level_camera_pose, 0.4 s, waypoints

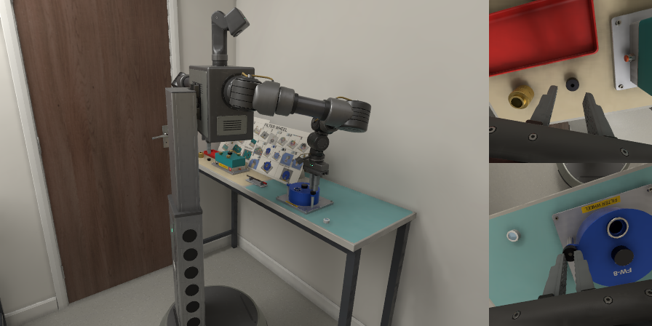R 313 532 1322, -1 100 0, -55 0 84, 13. L -227 573 2043, 0 100 1, 19 1 -98, 39. Base. Camera 639, 0 30 95, 100 -1 0
R578633580499600500445500584013 L443643761500600501519501402039 B500500500

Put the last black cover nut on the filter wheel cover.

L443656760500600500520500402039
